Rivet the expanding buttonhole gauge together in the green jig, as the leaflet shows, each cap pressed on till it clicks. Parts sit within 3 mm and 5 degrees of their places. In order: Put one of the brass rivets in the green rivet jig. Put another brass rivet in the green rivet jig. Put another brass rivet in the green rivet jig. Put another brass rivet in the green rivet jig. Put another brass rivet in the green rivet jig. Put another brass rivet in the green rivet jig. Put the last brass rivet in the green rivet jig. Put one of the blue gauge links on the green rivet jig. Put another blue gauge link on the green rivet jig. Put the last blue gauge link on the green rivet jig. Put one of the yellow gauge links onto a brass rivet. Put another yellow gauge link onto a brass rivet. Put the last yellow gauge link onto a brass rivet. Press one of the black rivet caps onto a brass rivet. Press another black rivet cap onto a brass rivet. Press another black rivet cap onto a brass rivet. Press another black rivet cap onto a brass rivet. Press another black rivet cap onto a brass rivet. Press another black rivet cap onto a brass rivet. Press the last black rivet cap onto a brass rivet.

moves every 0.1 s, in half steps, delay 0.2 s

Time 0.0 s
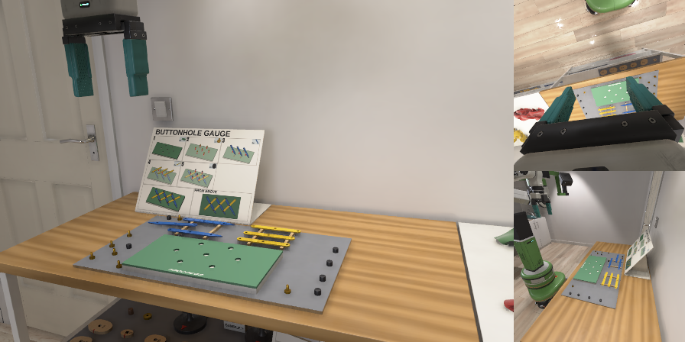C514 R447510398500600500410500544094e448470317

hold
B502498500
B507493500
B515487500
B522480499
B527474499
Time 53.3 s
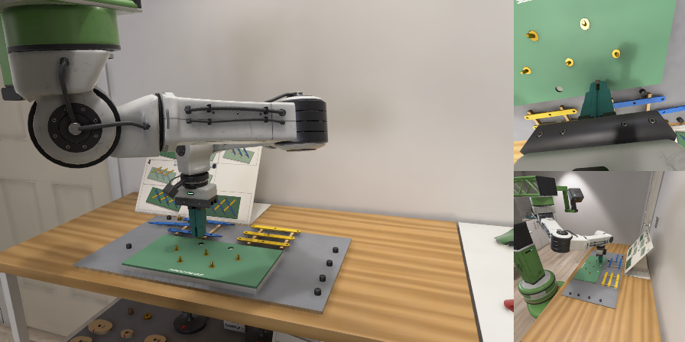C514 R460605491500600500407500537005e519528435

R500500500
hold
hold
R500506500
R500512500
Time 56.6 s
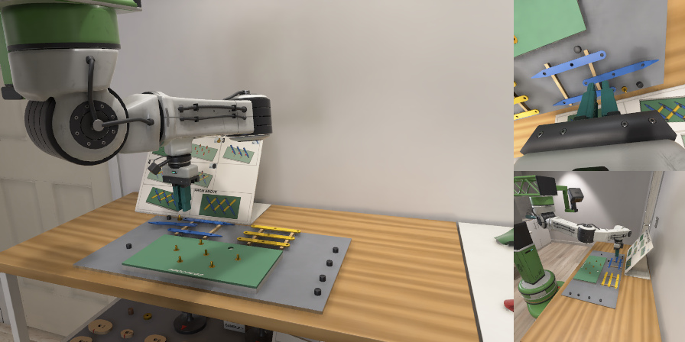C514 R442601532500600500413500549013e493528468

R487528535
R497528515503502500500
R499520504
R499508502
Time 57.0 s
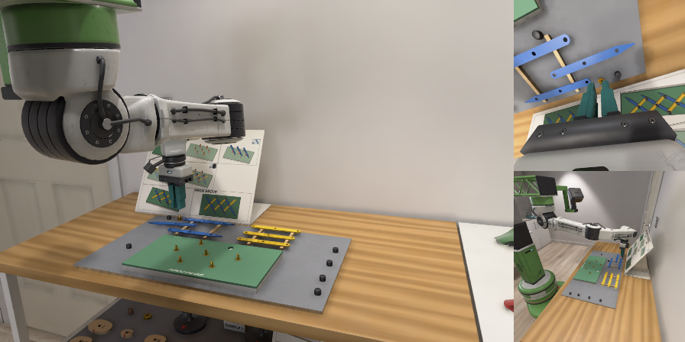C514 R437604545500600499415500552013e479531477

R500502500500500500500
hold
hold
hold
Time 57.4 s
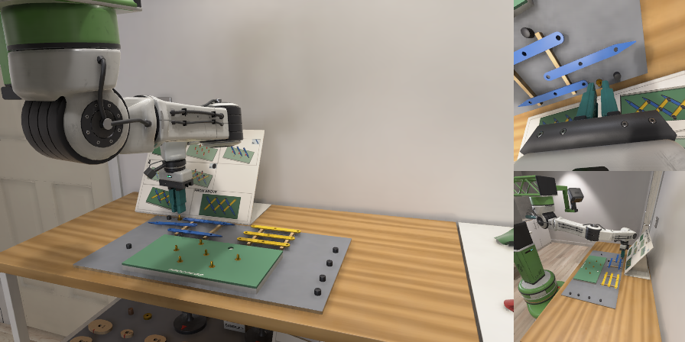C514 R437608546500600500415500553013e479533477

R500508500
R500516500
R500520500
R500516500
R500512500
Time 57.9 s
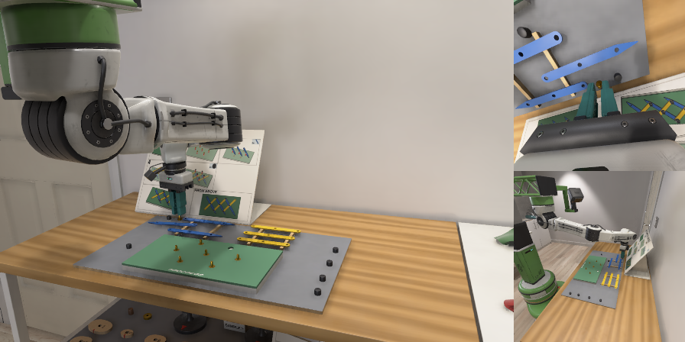C514 R437610546500600500415500553013e478534477

R500508500
hold
hold
hold
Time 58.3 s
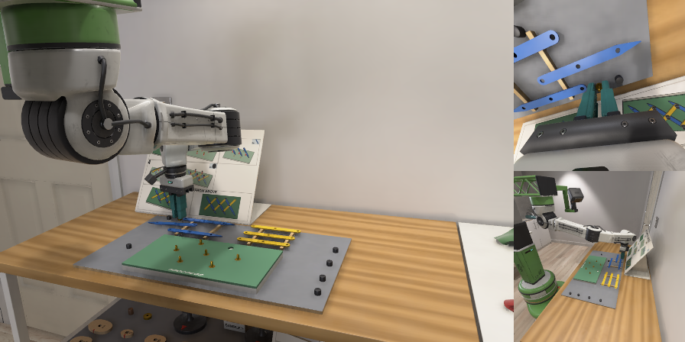C514 R437612546500600500415500553013e478535477

R500498500500500500487
hold
hold
hold
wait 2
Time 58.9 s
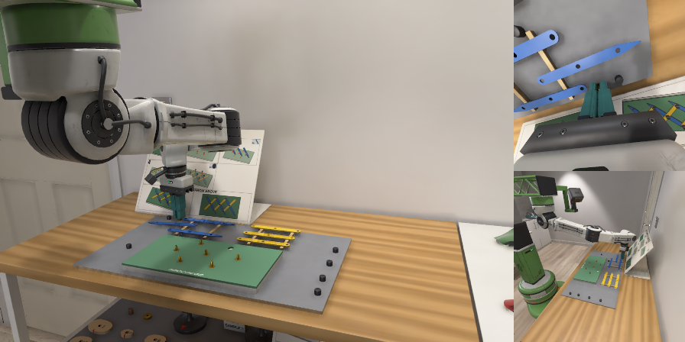C514 R437612546500600500415500553006e478535477

R498492499
R498476499
R506458492500504500500
R515446479500508500500
R530450455500514500500e557482469
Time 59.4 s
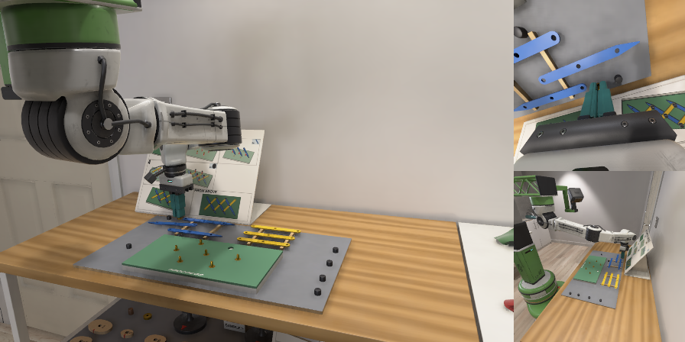C514 R436611546500600500415500553005e478534477

R548468429500518500500e579490448
R561486411499522502500e589494434
R564494403499524502500
R564498401497524500500
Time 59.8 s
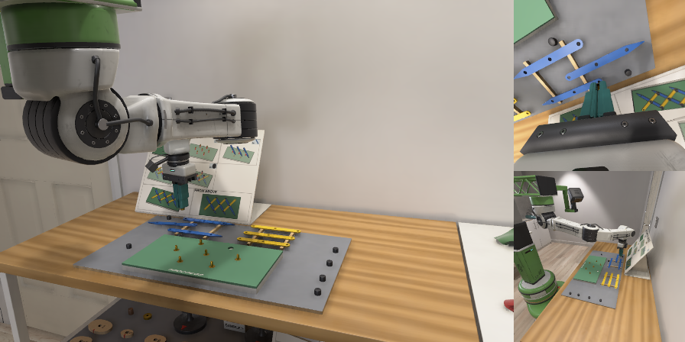C514 R442601537500600501420500560005e489530471

R565500402498522499500
R565502402498522499500
R565502402499524502500
R565500402499524502500
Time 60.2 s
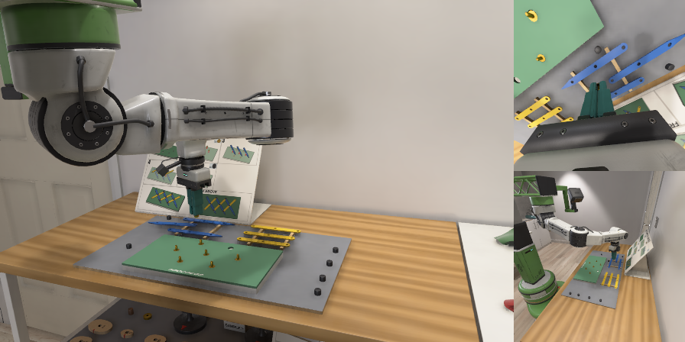C514 R456600518500600501431500573005e507528454

R564500403497524500500
R561504408498522499500
R555510419498520499500
R544516435500516500500e522510425
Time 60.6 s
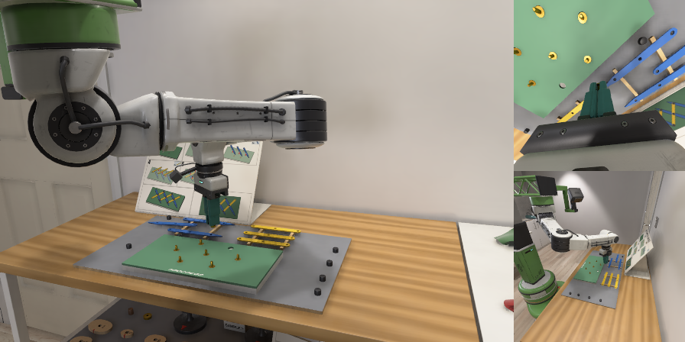C514 R469600498500600501444499583005e520527434

R530520455499510502500
R517520473499506502500
R508514489
R501508498
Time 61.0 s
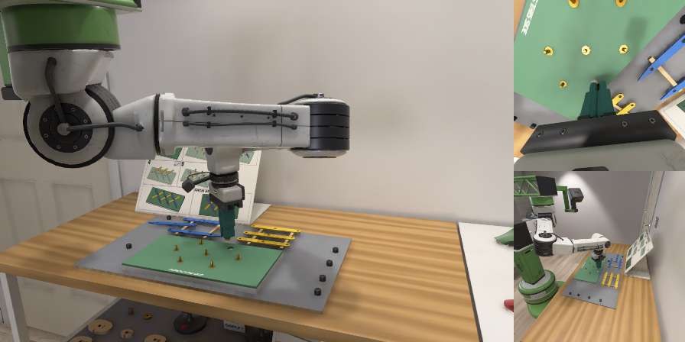C514 R479604484500600500454500589005e525528418

hold
R500500500
hold
hold
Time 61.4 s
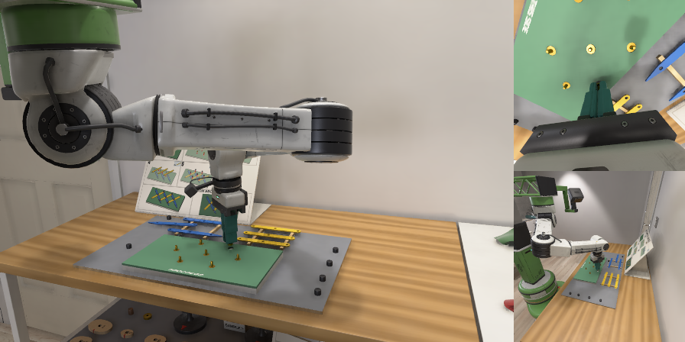C514 R480606483500600500455500589005e526529416

R500506500
R500512500
R500514500
R500512500
R500510500
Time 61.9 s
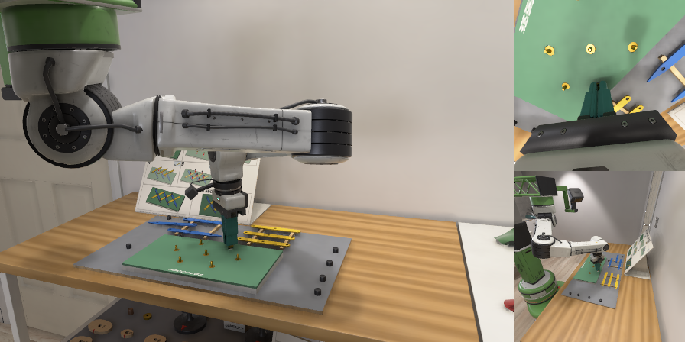C514 R480607483500600500455500589005e525530416

hold
hold
R500500500
hold
hold
R500500500500500500522
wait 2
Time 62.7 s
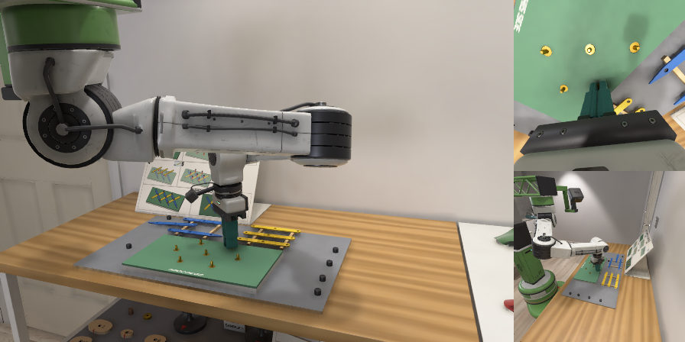C514 R480609483500600500455500589005e525531416

hold
hold
hold
R498490499
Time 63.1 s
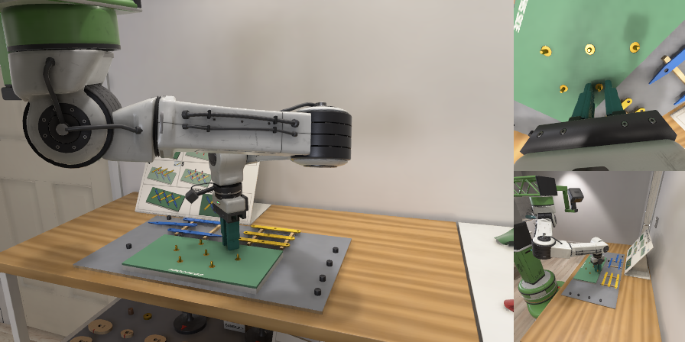C514 R480609483500600500455500589027e525531416

R497476500
R489464512500506500500
R471462533500514500500
R451470558500524500500
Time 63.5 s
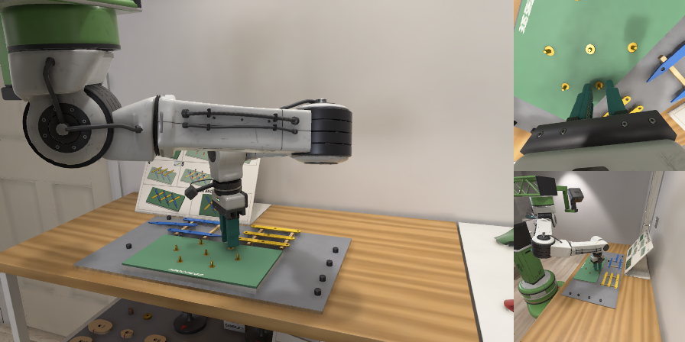C514 R480607483500600500455500589027e525530416

R435482574500534500500
R427492585500540500500
R424496588500542500500e446518606
R422498589500542500500
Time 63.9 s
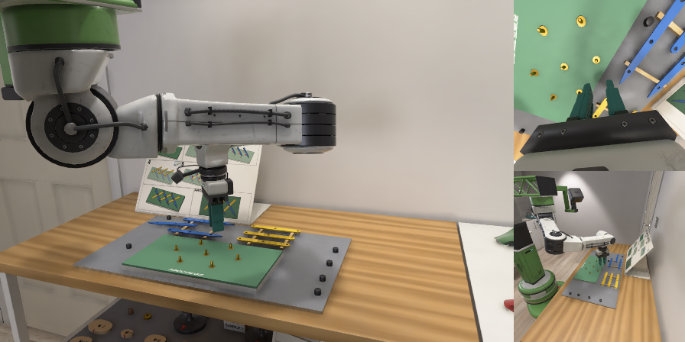C514 R469601496500600500474500597027e522528430

R423500587501542498500
R424500588501542498500
R424502588503542500500
R428506584502540501500
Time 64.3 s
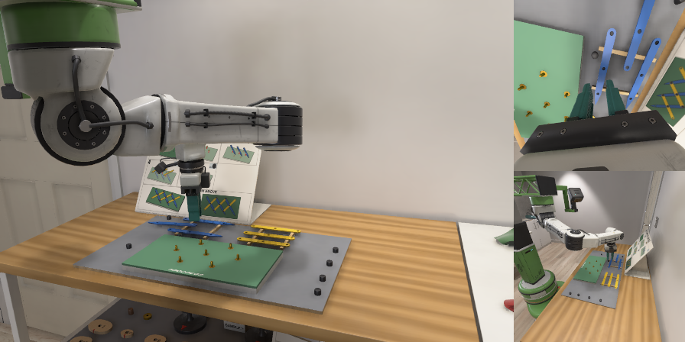C514 R455601512500600499500501600027e509531451

R435512574502534501500
R453522555502528501500
R471530533503518500500
R490528515501510498500
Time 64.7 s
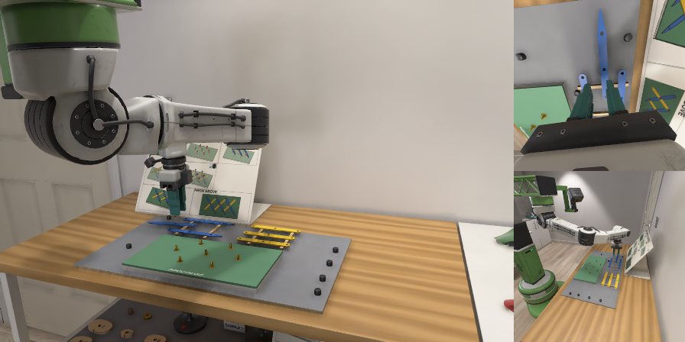C514 R438603530500600499530501595027e493532467

R497518505
R502508501
R502504501502500501500
hold
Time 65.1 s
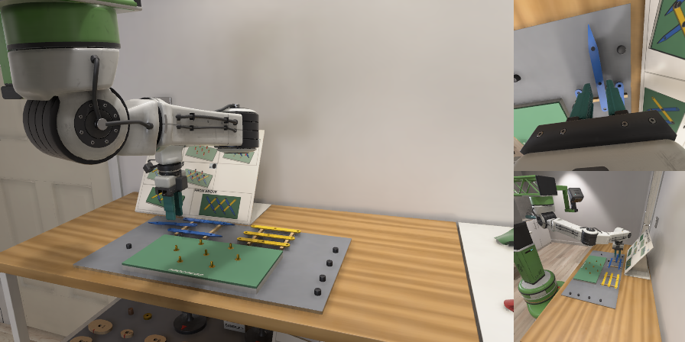C514 R436607533500600500537500593027e488535471

hold
hold
R501510498497500493500
R501520498495500487500
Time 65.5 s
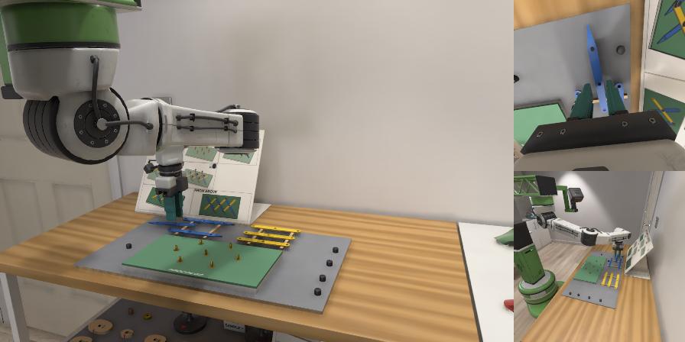C514 R436608533500600500537500593027e488536470

R501522498
R501516498498502496500
R501512498
R498508499
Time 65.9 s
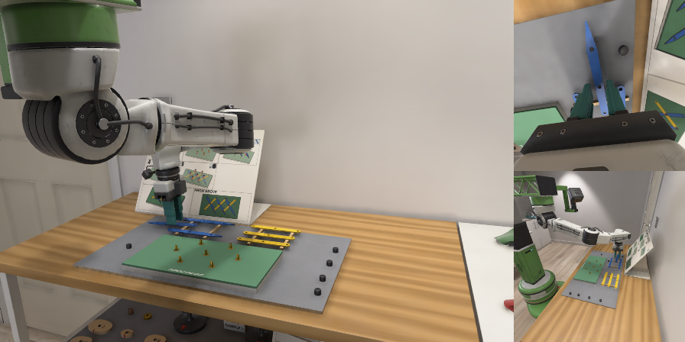C514 R436611533506600498537500593027e485536472

R500504500
hold
R500500500
hold
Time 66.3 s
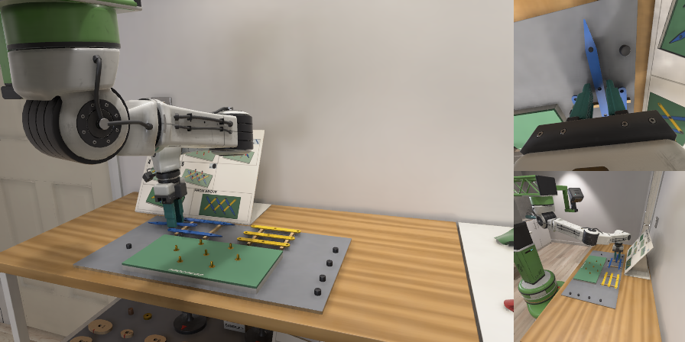C514 R436613533506600497538500593027e484537472

hold
R500500500500500500473
hold
hold
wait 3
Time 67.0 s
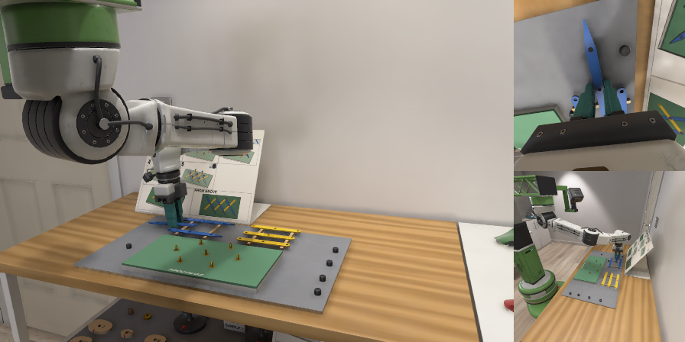C514 R436613533506600497538500593016e484537473

R500490500
R500474500
R500460497502492501500
R499454494501478506500
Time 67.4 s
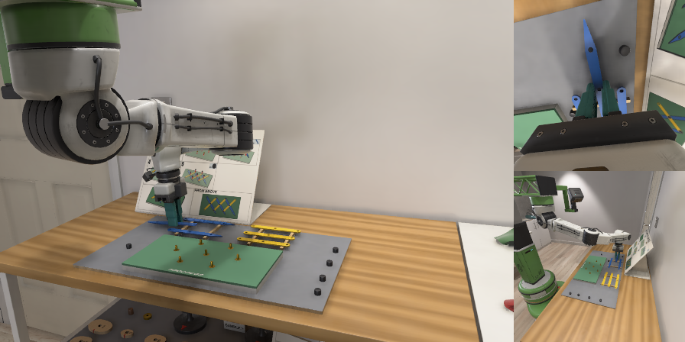C514 R436612533506600497538500593015e484537473

R500456486501462508500
R504466471501446508500e539494474
R507478456501438506500
R510486448499434504500
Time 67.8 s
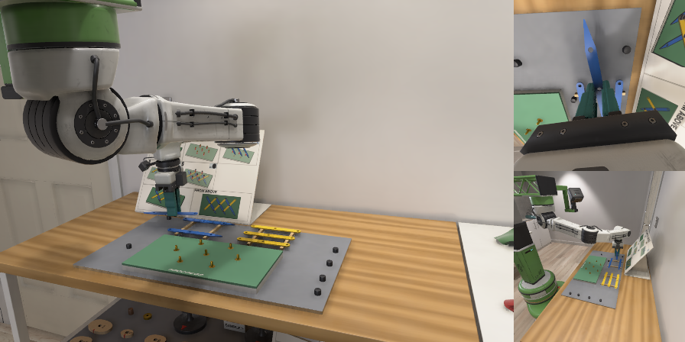C514 R436604532503600499524500597015e488532471

R510490448499434502500
R511496447499434502500
R510498445498436499500
R511498447498436499500
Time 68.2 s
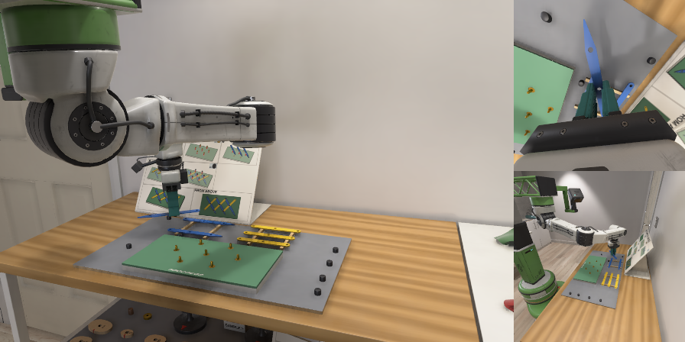C514 R438601522500600501478500597015e497531465

R511500447498434499500
R511500447500434500500
R508500447500434500500
R508500447499436502500
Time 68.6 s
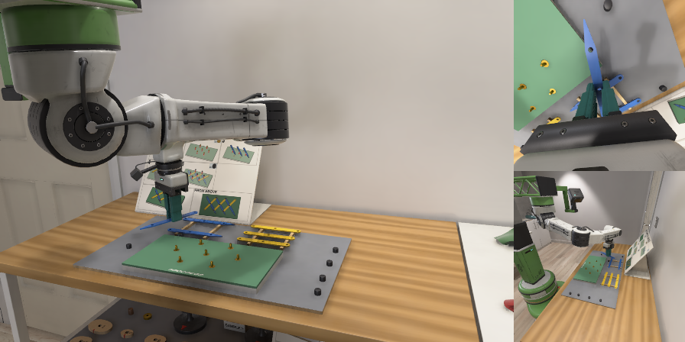C514 R441601509500600500431500573015e503529459

R511500447497436500500
R511500447498434499500
R511502447500434500500e523496467
R510504448500436500500e524498466
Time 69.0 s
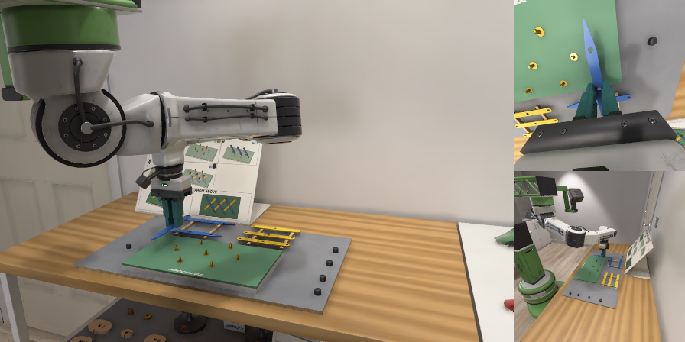C514 R443601498500600500406500534015e509527452

R509506450500438500500
R507508456498444499500
R507512463498456499500
R506516475500470500500
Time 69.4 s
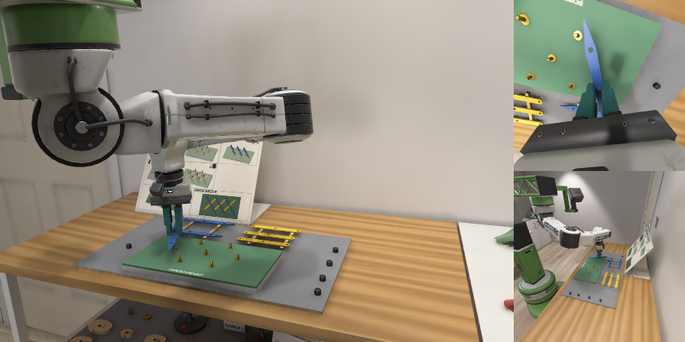C514 R445602488500600501401500488015e513526446

R503516485500482500500
R500510493
R500506497
hold
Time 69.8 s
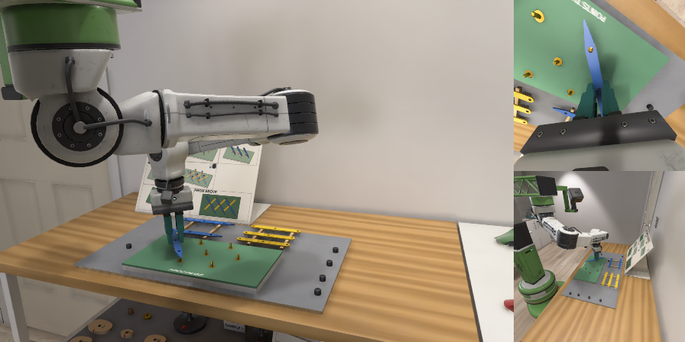C514 R446605483500600500405500469015e515526443

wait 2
R500500500
R500504500
R500508500
R500510500
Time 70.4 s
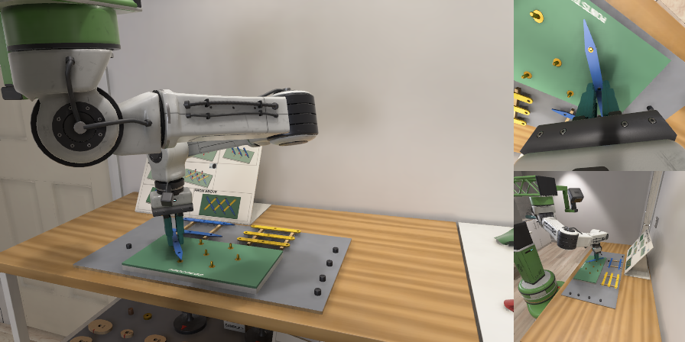C514 R446606483500600500405500469015e515526443

R500510500
R500510500
R500510500
R500510500
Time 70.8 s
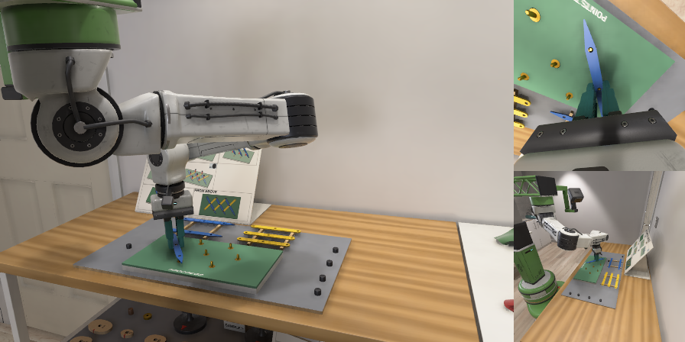C514 R446608483500600500405500469015e515527443

hold
R500504500
hold
hold
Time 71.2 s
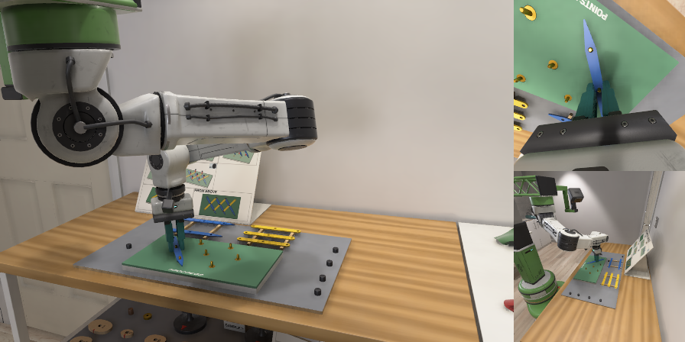C514 R446610483500600500405500469015e515528443

hold
R500498500500500500512
hold
hold
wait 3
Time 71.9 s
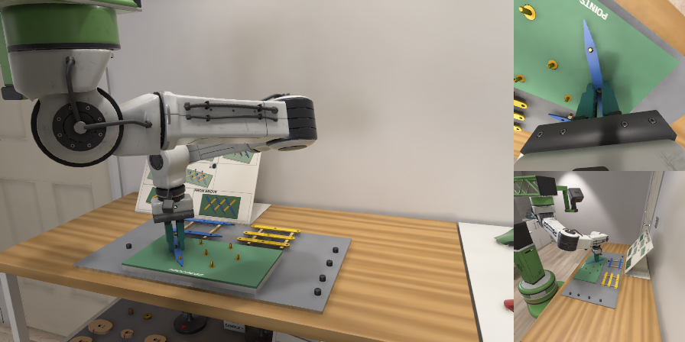C514 R446610483500600500405500469018e515528443

R500492497
R500476497
R501464506500508500500
R503464520500522500500
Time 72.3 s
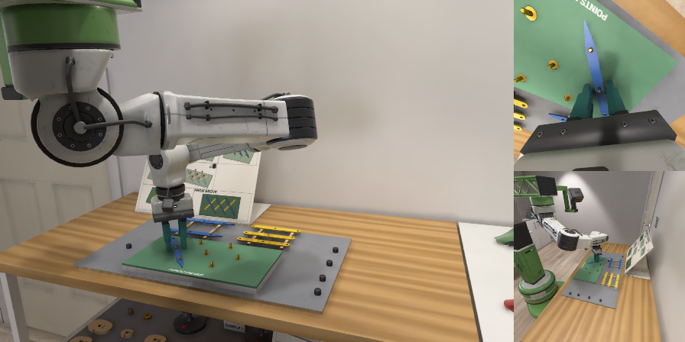C514 R446609483500600500405500469027e515528443

R507470535500538500500e495500507
R510480544500554500500e493508510
R511488550500562500500
R512492553500566500500
